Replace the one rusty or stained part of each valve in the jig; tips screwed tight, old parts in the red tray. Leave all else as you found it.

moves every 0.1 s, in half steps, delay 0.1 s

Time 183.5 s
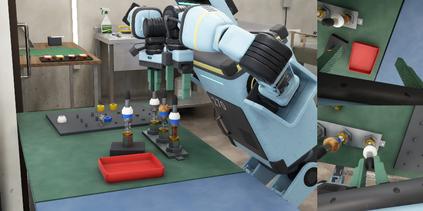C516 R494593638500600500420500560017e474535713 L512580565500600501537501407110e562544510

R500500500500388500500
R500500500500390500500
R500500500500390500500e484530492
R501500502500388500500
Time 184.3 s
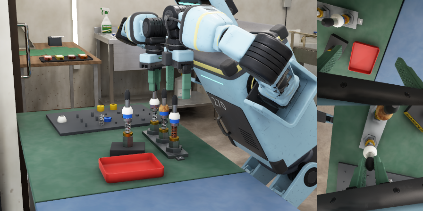C516 R495593638500600499448499415017e467549710 L512580565500600501537501407110e562544510

R501502502500388500500e490528490
R501502502500390500500
R501502502502388499500
R498502501502388499500e492528486
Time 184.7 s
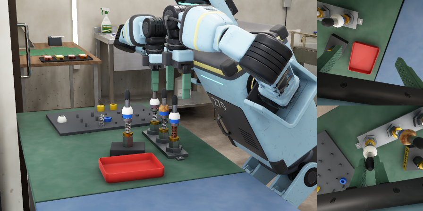C516 R495593638500600499529499404017e464555708 L512580565500600501537501407110e562544510

R500502500500390500500
R500502500500390500500
R500502500501388502500
R500502500500388500500e495528484
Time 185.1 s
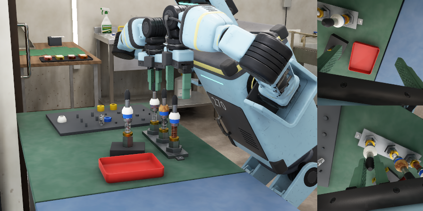C516 R494593638500600499590500457017e462562705 L512580565500600501537501407110e562544510

R500502500502396499500
R500502500502436499500
R501502502500476500500
R501502502
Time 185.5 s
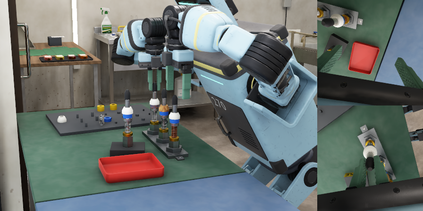C516 R494593638500600500599500516017e461568701 L512580565500600501537501407110e562544510

hold
R500502500502508499510e501488507
R500502500502548499500e506470513
R500500500500590500500
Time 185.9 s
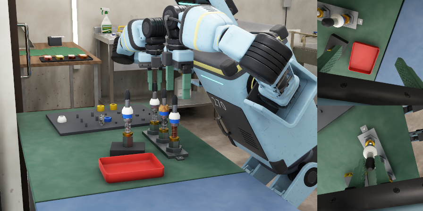C516 R495593638500600500599500510026e461567702 L512580565500600501537501407110e562544510

R500498500500608500500
R500500500500610500500e508468514
R500500500500612500500
R500500500500612500500e511464517
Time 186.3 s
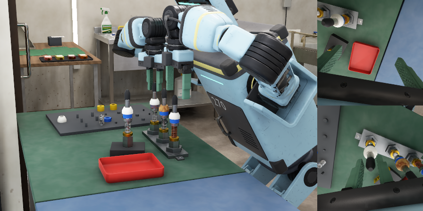C516 R495593638500600500577500436027e463560705 L512580565500600501537501407110e562544510

R500498500500610500500
R500498500500610500500
R500500500500612500500e512470511
R498500501500612500500
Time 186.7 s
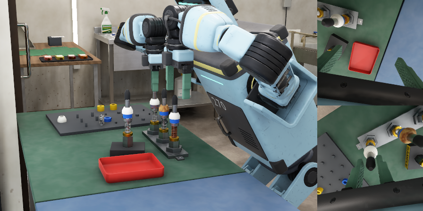C516 R495593638500600500504500400027e465553708 L512580565500600501537501407110e562544510

R500500500500612500500
R500500500500610500500e515466509
R499500498500610500500
R500498500500612500500
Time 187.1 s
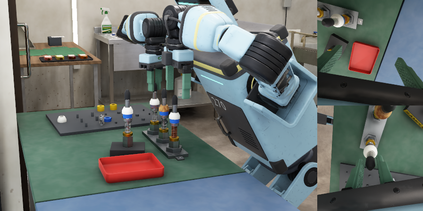C516 R494593638500600500428500430027e468547710 L512580565500600501537501407110e562544510

R500500500500612500500e519466508
R500500500500610500500
R500498500500610500500
R500498500500612500500e521464507
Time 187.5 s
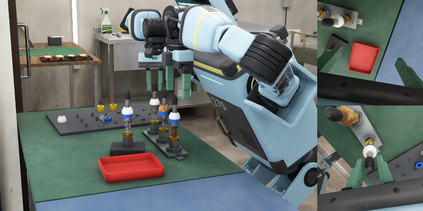C516 R495593638500600500400500507027e471539712 L512580565500600501537501407110e562545510

R500500500500612500500
R500500500500596500473
R500500500500516500500
R500500500500434500500
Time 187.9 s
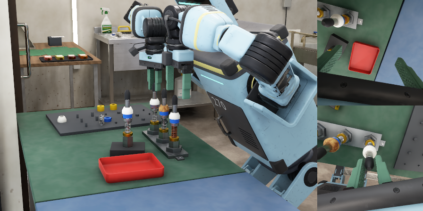C516 R495593638500600500429500570017e476533713 L512580565500600501537501407110e562544510

R500500500500396500500
R500500500500388500500
R500500500500388500500
R500500500500390500500e484530492
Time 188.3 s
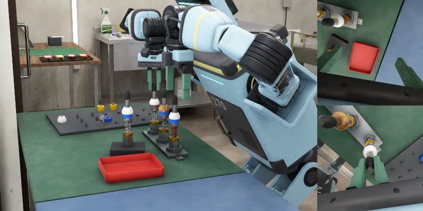C516 R495593638500600500400500502017e471540712 L512580565500600501537501407110e562544510

R500500500500388500500
R501500502500388500500
R501500502500390500500e488528492
R500500500500390500500
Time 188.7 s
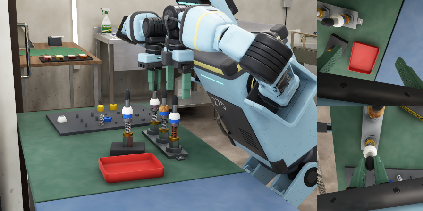C516 R495593638500600499432499427017e467547710 L512580565500600501537501407110e562544510

R500500500502388499500
R500500500502388499500e488532484
R500500500500388500500
R501500502500388500500e491526492
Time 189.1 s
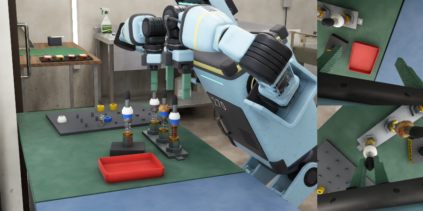C516 R494592638500600500509500400017e465554708 L512580565500600501537501407110e562544510

R501500502500390500500
R501500502500390500500
R500500500503388500500e491532482
R500502500503388500500
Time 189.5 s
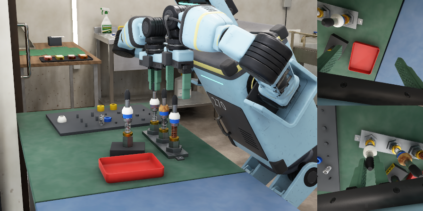C516 R494592638500600499580500440017e463561706 L512580565500600501537501407110e562544510

R501502502502390499500e495526484
R501502502500396500500
R500502500500434500500
hold
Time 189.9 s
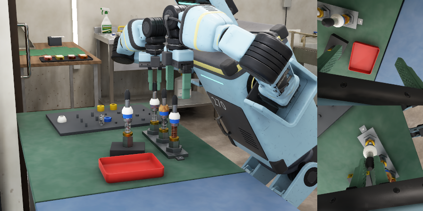C516 R495592638500600499599500513017e462567702 L512580565500600501537501407110e562544510

hold
hold
R500502503500546500511e507472515
R500500503500592500500
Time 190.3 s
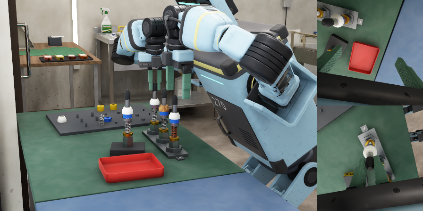C516 R495592638500600500599500512017e461568701 L512580565500600501537501407110e562544510

R500500500500610500500e509460518
R500500500500610500500
R500498500500610500500
R500498500500610500500e508470514
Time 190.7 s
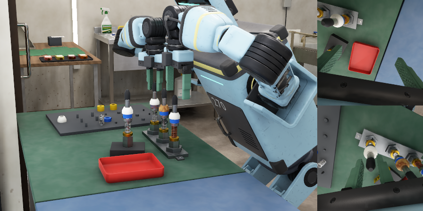C516 R495592638500600500577500437028e463560706 L512580565500600501537501407110e562545510

R499500498500612500500
R500500500500610500500e513464513
R500500500500610500500
R500498500500610500500
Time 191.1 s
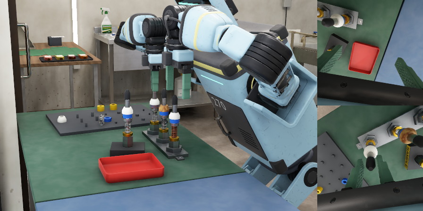C516 R495593638500600500505500400028e465553708 L512580565500600501537501407110e562544510

R500500500500610500500e512472511
R500500500500610500500
R500500500500610500500e516466510
R500498500500610500500
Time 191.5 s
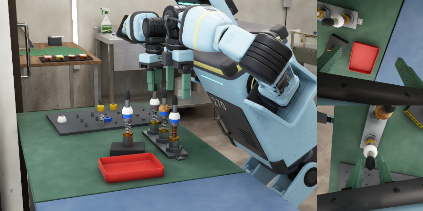C516 R495593638500600500430500429028e468546710 L512580565500600501537501407110e562544510

R500498500500610500500
R499500498500610500500e519466508
R500500500500610500500
R500498500500608500500
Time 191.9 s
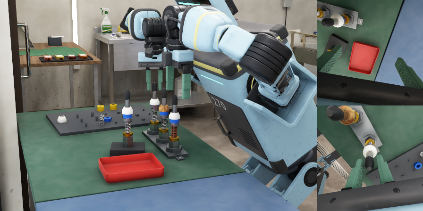C516 R494593638500600500400500504028e472539712 L512580565500600501537501407110e562544510

R500500500500610500500e522466505
R500500500500610500500
R500498500501604502500
R500500500500602500500
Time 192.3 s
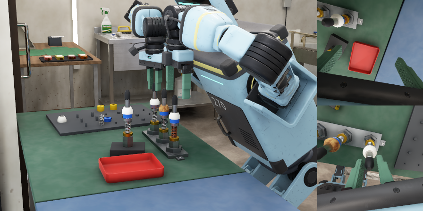C516 R495593638500600500435500576028e476532714 L512580565500600501537501407110e562544510

R499500498500602500500e514482502
R500500500500600500500e504496499
R500500500500598500500e494506499
R500500500500600500500
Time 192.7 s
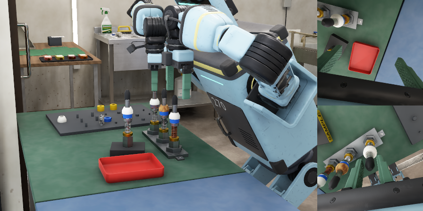C516 R495593638500600500505500600028e479528714 L512580565500600501537501407110e562545510

R500500500502602499500
R500500500502606499500
R500500500500568500473e501500502
R500500500500482500500e468542502
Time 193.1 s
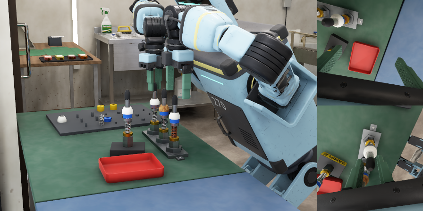C516 R495593638500600500572500570028e482525713 L512580565500600501537501407110e562544510

R498500501500414500500
R498500501500392500500
R500500500500388500500
R500500500500390500500
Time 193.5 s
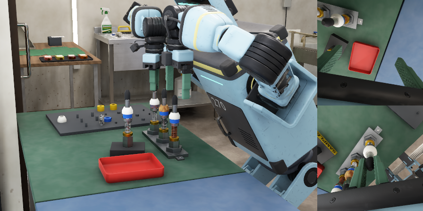C516 R495592638500600500520500598017e475534713 L512580565500600501537501407110e562545510

R500500500500390500500e481530495
R500500500500390500500
R501500502500390500500
R501500502500390500500e485528494
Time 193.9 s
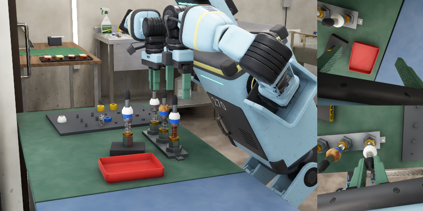C516 R494592638500600500441500581017e471541712 L512580565500600501537501407110e562544510

R501502502500390500500
R500502500500390500500
R500502500502390499500
R500502500502390499500e488528489
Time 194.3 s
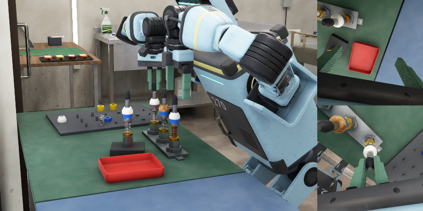C516 R494592638500600499401500511017e467548710 L512580565500600501537501407110e562544510

R501502502500390500500
R501502502500390500500
R501502502502390499500
R500502500502390499500e492526486
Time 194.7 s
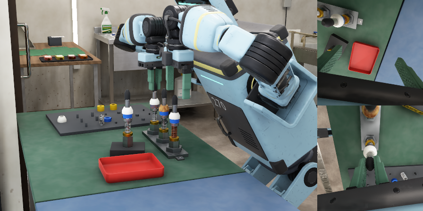C516 R495592638500600499425499434017e465555708 L512580565500600501537501407110e562545510

R500502500502390499500
R501502502502390499500
R501502502500390500500
R500502503500390500500e494528487
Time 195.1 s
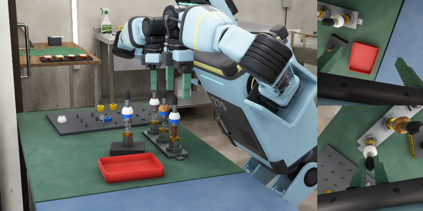C516 R495592638500600499497499400017e463561705 L512580565500600501537501407110e562544510

R500502500503390500500e495516491
R500502500503392500500e499502493
R500502500502394499500e500500497
R500502503500394500500e499506498
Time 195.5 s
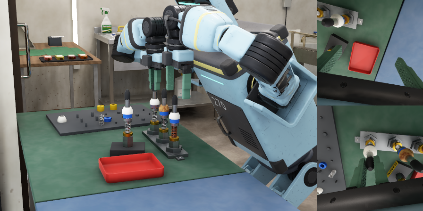C516 R495592638500600500571500430017e462565703 L512580565500600501537501407110e562544510

R500502503500394500500e502500499
R500502500500396500500e502496499
R500500500502406499500
R500496500500444500500e498504494
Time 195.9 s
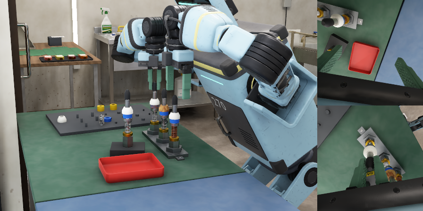C516 R495592638500600500600500500017e462565703 L512580565500600501537501407110e562544510

R500492500500480500500e502486506
hold
R500498500
hold
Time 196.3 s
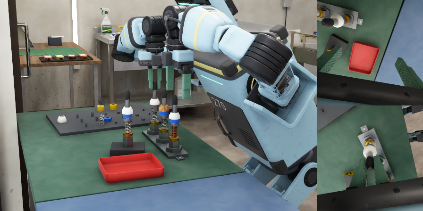C516 R495591638500600500599500517017e462565703 L512580565500600501537501407110e562545510

hold
R495478507500506500500e507470515 L494502528500500500460
R487460516500516500500e513448533 L486504560500500500460
R469480538498538501500e518456568 L480504587500500500460
R451518557500556500500e516490594 L475506604500500500460
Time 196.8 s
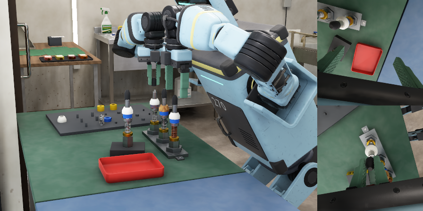C516 R493587640500600500599500512017e463559706 L510580571500600501537501407095e557542513

R445544566499562498500e517518596 L473506611500500500466
R447554565500562500500e517534589 L473506611500500500500
R447560562501562502500e519540582 L474506610
R447562562501564502500e525538580 L474506610
